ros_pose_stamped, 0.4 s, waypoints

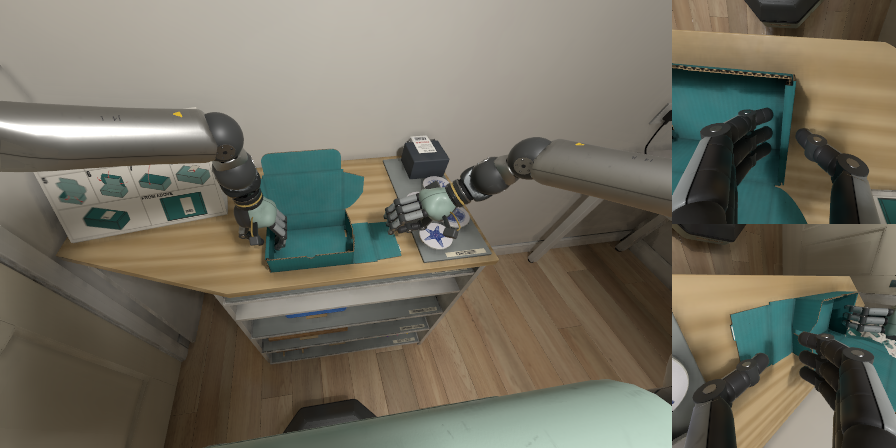R 536 -226 86, 10 71 -70, -7 70 71, 34, tips 0 -27 143, 23 25 146, 0 25 146, -23 25 146. L 558 101 62, 4 -7 -100, 2 100 -7, 26, tips 0 23 145, 23 -21 147, 0 -21 147, -23 -22 147. Base. Head -8 50. Camera 132 -13 609, 63 -9 -77, -14 -99 0
right_pose: {position: {x: 0.5361, y: -0.2261, z: 0.0864}, orientation: {x: -0.014, y: 0.921, z: 0.386, w: 0.061}}
right_gripper: {position: 0.0339}
right_thumb: {thumb_x: 0.0000, thumb_y: -0.0267, thumb_z: 0.1435}
right_index: {index_x: 0.0230, index_y: 0.0248, index_z: 0.1460}
right_middle: {middle_x: 0.0000, middle_y: 0.0249, middle_z: 0.1460}
right_ring: {ring_x: -0.0230, ring_y: 0.0250, ring_z: 0.1461}
left_pose: {position: {x: 0.5578, y: 0.1005, z: 0.0619}, orientation: {x: 0.009, y: 0.999, z: -0.037, w: 0.019}}
left_gripper: {position: 0.0260}
left_thumb: {thumb_x: 0.0000, thumb_y: 0.0229, thumb_z: 0.1447}
left_index: {index_x: 0.0230, index_y: -0.0211, index_z: 0.1470}
left_middle: {middle_x: 0.0000, middle_y: -0.0208, middle_z: 0.1465}
left_ring: {ring_x: -0.0230, ring_y: -0.0216, ring_z: 0.1468}
base: {forward: 0.0000, left: 0.0000, turn_left: 0.000}
head: {pan: -0.141, tilt: 0.872}

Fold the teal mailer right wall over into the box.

right_pose: {position: {x: 0.5527, y: -0.2352, z: 0.0425}, orientation: {x: -0.004, y: 0.926, z: 0.374, w: 0.050}}
right_gripper: {position: 0.0422}
right_thumb: {thumb_x: 0.0000, thumb_y: -0.0308, thumb_z: 0.1446}
right_index: {index_x: 0.0230, index_y: 0.0290, index_z: 0.1464}
right_middle: {middle_x: 0.0000, middle_y: 0.0292, middle_z: 0.1464}
right_ring: {ring_x: -0.0230, ring_y: 0.0292, ring_z: 0.1465}
left_pose: {position: {x: 0.5577, y: 0.1008, z: 0.0617}, orientation: {x: 0.009, y: 0.999, z: -0.037, w: 0.019}}
left_gripper: {position: 0.0259}
left_thumb: {thumb_x: 0.0000, thumb_y: 0.0228, thumb_z: 0.1448}
left_index: {index_x: 0.0230, index_y: -0.0207, index_z: 0.1469}
left_middle: {middle_x: 0.0000, middle_y: -0.0209, middle_z: 0.1467}
left_ring: {ring_x: -0.0230, ring_y: -0.0217, ring_z: 0.1470}
head: {pan: -0.140, tilt: 0.871}
